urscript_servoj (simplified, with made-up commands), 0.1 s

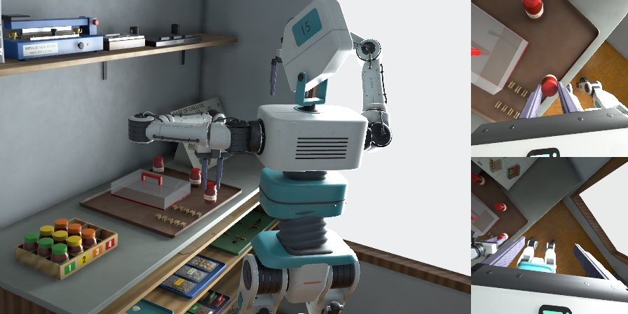R joints 147 8 -122 67 -32 99 -134, 436 -63 1278, 0 0 -100, 0 -100 0, 128. L joints 84 71 -87 139 87 -90 71, 302 259 945, 0 0 -100, 6 -100 0, 40. Torso joints 392. Base. Camera -1414 636 1679, 91 -25 -33, -23 -97 8
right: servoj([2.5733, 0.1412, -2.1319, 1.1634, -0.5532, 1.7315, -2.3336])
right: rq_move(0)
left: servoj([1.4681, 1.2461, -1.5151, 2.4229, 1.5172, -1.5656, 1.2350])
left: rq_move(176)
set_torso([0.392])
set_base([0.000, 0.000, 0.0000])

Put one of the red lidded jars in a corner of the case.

right: servoj([2.5738, 0.1407, -2.1316, 1.1618, -0.5528, 1.7328, -2.3338])
left: servoj([1.6181, 1.2533, -1.4739, 2.4165, 1.6872, -1.6527, 1.2273])
left: rq_move(254)
set_base([0.000, 0.000, 0.0004])
